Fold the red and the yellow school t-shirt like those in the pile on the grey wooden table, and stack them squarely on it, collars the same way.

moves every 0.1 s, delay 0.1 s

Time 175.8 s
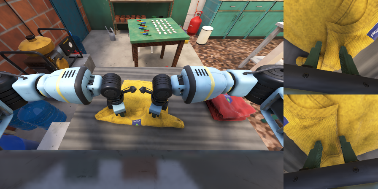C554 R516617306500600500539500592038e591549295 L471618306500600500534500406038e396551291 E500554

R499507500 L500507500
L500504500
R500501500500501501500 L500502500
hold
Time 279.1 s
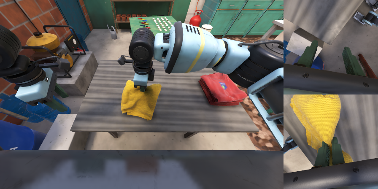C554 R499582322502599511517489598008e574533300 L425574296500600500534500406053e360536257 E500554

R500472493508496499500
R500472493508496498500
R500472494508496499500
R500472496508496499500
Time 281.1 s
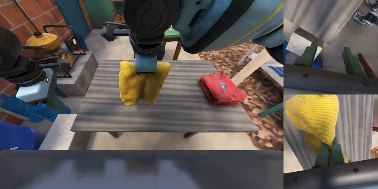C554 R500551318500591542501458591008e576514297 L425574296500600500534500406053e360536257 E500554

hold
hold
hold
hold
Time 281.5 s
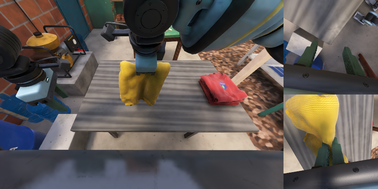C554 R500551318500591542501458591008e576514297 L425574296500600500534500406053e360536257 E500554

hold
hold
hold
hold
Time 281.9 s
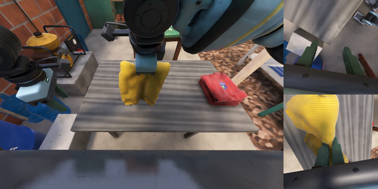C554 R500551318500591542501458591008e576514297 L425574296500600500534500406053e360536257 E500554

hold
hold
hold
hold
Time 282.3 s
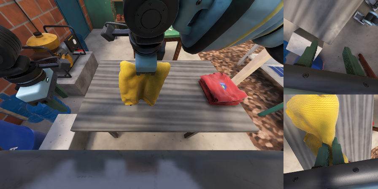C554 R500551318500591542501458591008e576514297 L425574296500600500534500406053e360536257 E500554

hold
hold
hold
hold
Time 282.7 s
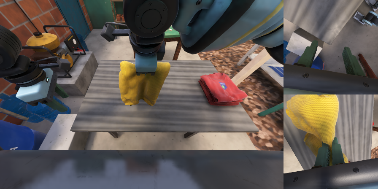C554 R500551318500591542501458591008e576514297 L425574296500600500534500406053e360536257 E500554

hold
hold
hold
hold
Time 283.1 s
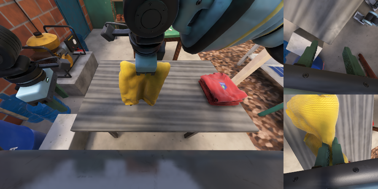C554 R500551318500591542501458591008e576514297 L425574296500600500534500406053e360536257 E500554

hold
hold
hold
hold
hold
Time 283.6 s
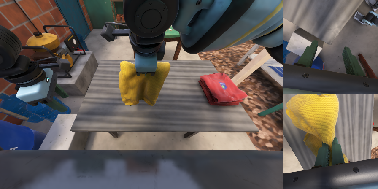C554 R500551318500591542501458591008e576514297 L425574296500600500534500406053e360536257 E500554

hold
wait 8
B501497500
B503492500
B506485500
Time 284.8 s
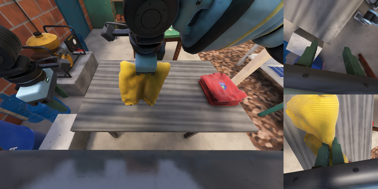C554 R501551318500591542501458591008e577514297 L425574296501600500534500406053e361536257 E500554

B508478500
B509473500
B510470500
B511467500
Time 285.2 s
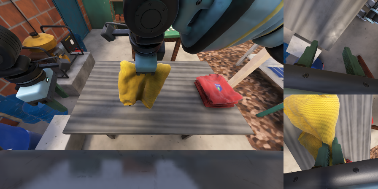C554 R500551318500591542501458591008e576514297 L425574296500600500534500406053e360536257 E500554

B512465500
B512465500
B512466500
B511468500
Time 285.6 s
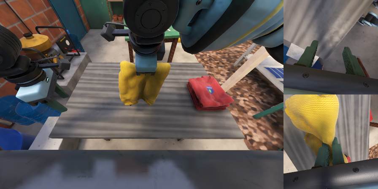C554 R500551318500591542501458591008e576514297 L425574296500600500534500406053e360536257 E500554

B510472501
B508476501
B506482500
B504488499
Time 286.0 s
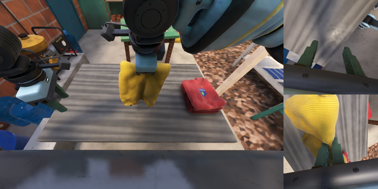C554 R500551318500591542501458591008e576514296 L425574296500600500534500406053e360536257 E500554

hold
hold
hold
hold
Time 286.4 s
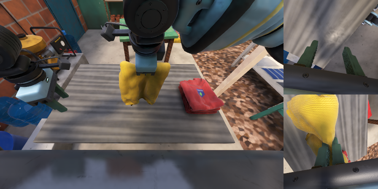C554 R500551318500591542501458591008e577514297 L425574296500600500534500406053e361536257 E500554

hold
hold
hold
hold
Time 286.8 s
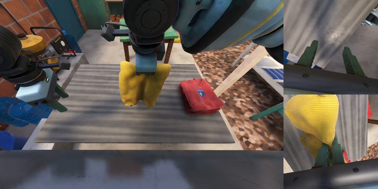C554 R500551318500591542501458591008e576514297 L425574296500600500534500406053e360536257 E500554

hold
hold
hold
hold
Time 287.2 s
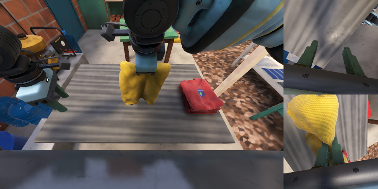C554 R500551318500591542501458591008e576514297 L425574296500600500534500406053e360536257 E500554

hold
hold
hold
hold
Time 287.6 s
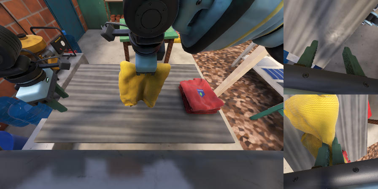C554 R500551318500591542501458591008e576514297 L425574296500600500534500406053e360536257 E500554

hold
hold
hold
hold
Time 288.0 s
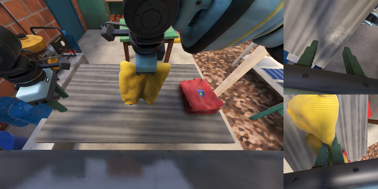C554 R500551318500591542501458591008e576514297 L425574296500600500534500406053e360536257 E500554

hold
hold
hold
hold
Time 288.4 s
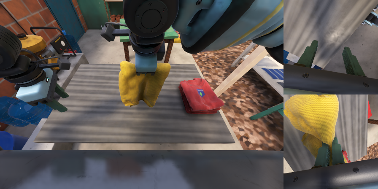C554 R500551318500591542501458591008e576514297 L425574296500600500534500406053e360536257 E500554

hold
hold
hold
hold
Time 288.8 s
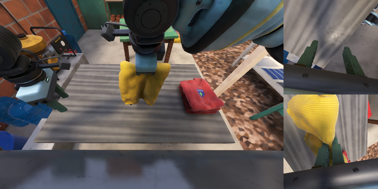C554 R500551318500591542501458591008e576514297 L425574296500600500534500406053e360536257 E500554

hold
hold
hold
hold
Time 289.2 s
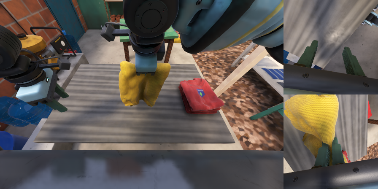C554 R500551318500591542501458591008e576514297 L425574296500600500534500406053e360536257 E500554

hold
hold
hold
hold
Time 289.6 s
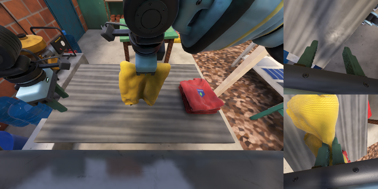C554 R500551318500591542501458591008e576514297 L425574296500600500534500406053e360536257 E500554

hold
R504498501
R509496503501500500500
R516494505502500500500
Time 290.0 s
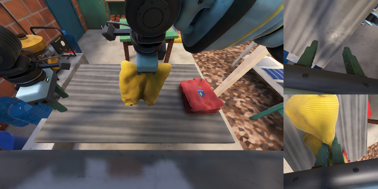C554 R502551319500591542501458591008e578513296 L425574296500600500534500406053e360536257 E500554

R521492507502500500500
R525491508502500500500
R527490510503500500500
R528490511503500500500
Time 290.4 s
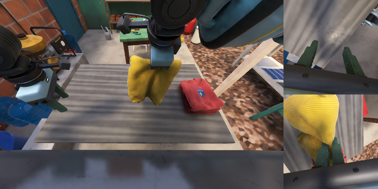C554 R512547322500589546501454589007e588514293 L425574296500600500534500406053e360536257 E500554

R528492511503500500500
R528494512503500500500
R527495512503500500500
R527496512503500500500e523502488
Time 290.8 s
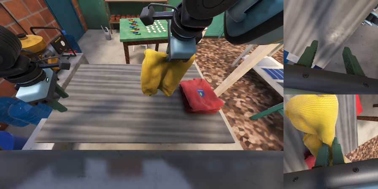C554 R525544327500587550501450587007e599515289 L425574296500600500534500406053e360536257 E500554

R528498513e523502487
R528498514502501500500
R528498515502501500500
R527498515503501500500
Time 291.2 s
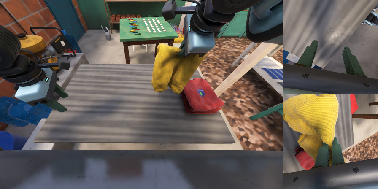C554 R537543333501585552502448585007e608516284 L425574296500600500534500406053e360536257 E500554

R527499515
R527499515502500500500
R527499517503501500500
R527498517503501500500
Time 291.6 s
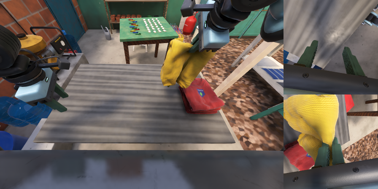C554 R548543340501584555503445583007e615520279 L425574296500600500534500406053e360536257 E500554

R527499517502501499500
R526499518502501500500
R525499518503501500500e511503490
R525499518e509501491
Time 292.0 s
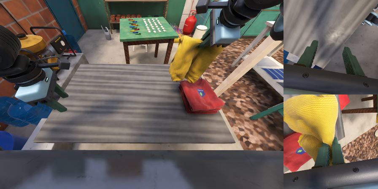C554 R560542347502582558503442582007e620522275 L425574296500600500534500406053e360536257 E500554

R525499518502501500500
R524501519502501500500
R525501519502501500500
R524503520502501500500
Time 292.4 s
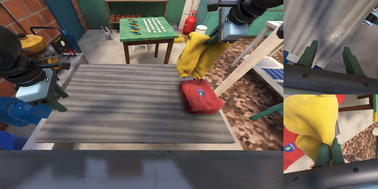C554 R571543355503580559504441580007e622524273 L425574296500600500534500406053e360536257 E500554

R523503520502501500500
R522504519502502499500
R519503517
R514503513
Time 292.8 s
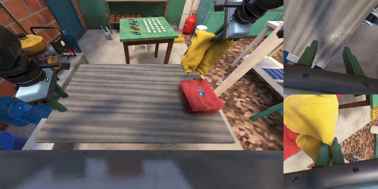C554 R580544363504579561506439579007e623526272 L425574296500600500534500406053e360536257 E500554

R509502509
R504501505
hold
R500499500501500500500
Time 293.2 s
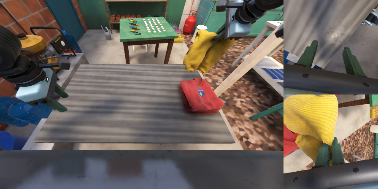C554 R582545366504579561506439579007e623526273 L425574296500600500534500406053e360536257 E500554

hold
hold
hold
hold
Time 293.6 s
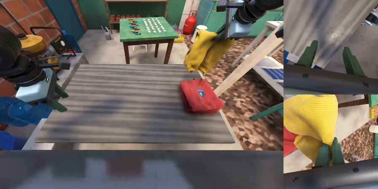C554 R583545366505579562506438578007e623526272 L425574296500600500534500406053e360536257 E500554

hold
hold
hold
hold
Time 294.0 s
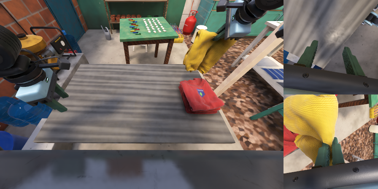C554 R583545366504579562506438578007e623526272 L425574296500600500534500406053e360536257 E500554

hold
hold
hold
hold
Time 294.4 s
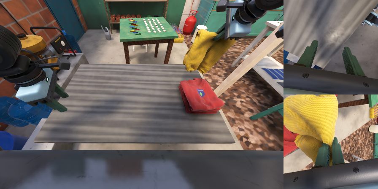C554 R583545366505579562506438578007e623526272 L425574296500600500534500406053e360536257 E500554

hold
hold
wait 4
R502502501
R504504503
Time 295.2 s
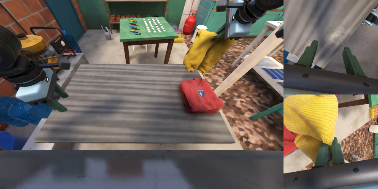C554 R583545366504579562506438578007e623526272 L425574296500600500534500406053e360536257 E500554

R506506505
R507508507
R508512506
R507514505
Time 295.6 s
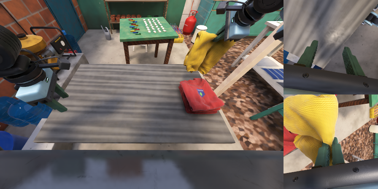C554 R585548368504579562506438578007e623528272 L425574296500600500534500406053e360536257 E500554

R505516504e502502498
R503517502e502502498
R501516500e503504497
R500515498e504507496
